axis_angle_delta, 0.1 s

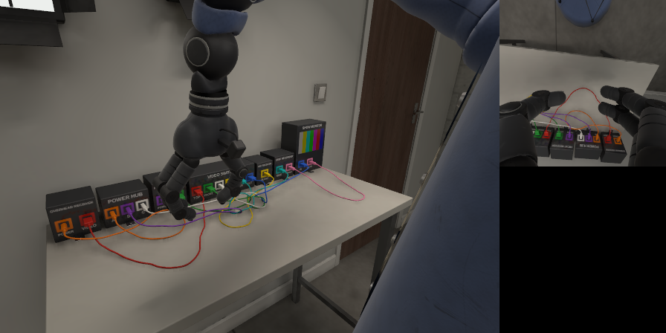R 494 55 193, 17 1 -98, -5 100 0, 55, tips 0 -39 164, 15 38 165, -15 38 165. Base. Camera 82 250 423, 77 -55 -33, -58 -81 0

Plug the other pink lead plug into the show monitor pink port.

position: 0.0 0.0 0.0; gripper: 13.1; thumb: 0.0 -4.3 1.5; index: 0.0 4.3 1.5; middle: 0.0 4.3 1.5
base: 0.0 0.0 0.0
